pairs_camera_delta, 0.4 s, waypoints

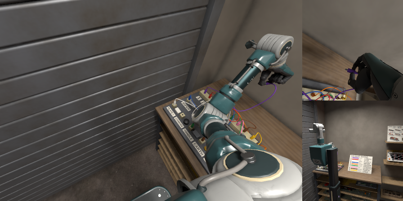R 518 -68 588, 7 75 66, 96 -22 15, 1, tips 17 35 106, 19 57 107, 7 45 62, -10 43 55, -22 41 51. Base. Head -25 52. Camera 1542, 0 -61 -79

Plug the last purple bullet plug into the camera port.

position x=-64 y=-4 z=-30 rotation rx=-17.4 ry=-5.4 rz=-20.3 grip=-1 thumb thumb_x=+2 thumb_y=+16 thumb_z=-9 index index_x=+3 index_y=-15 index_z=-9 middle middle_x=+0 middle_y=+0 middle_z=+0 ring ring_x=-1 ring_y=+0 ring_z=+0 little little_x=+0 little_y=+1 little_z=+0 | base forward=+0 left=+0 turn_left=+0.0 | head pan=+0.1 tilt=+0.0
